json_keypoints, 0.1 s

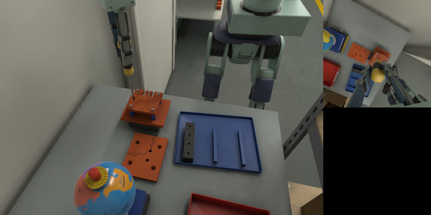R 472 -409 290, 0 -1 -100, -81 -59 0, 32. Base. Camera 902 -241 589, -65 -12 -75, -14 99 -3
{"arm": {"points": [471.6, -407.8, 409.5, 492.8, -393.2, 289.4, 450.9, -423.9, 289.6]}, "base": [0.0, 0.0, 0.000]}

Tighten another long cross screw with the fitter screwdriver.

{"arm": {"points": [476.7, -414.7, 403.5, 490.2, -397.9, 283.5, 466.0, -433.4, 283.5]}, "base": [-0.1, 0.0, 0.000]}
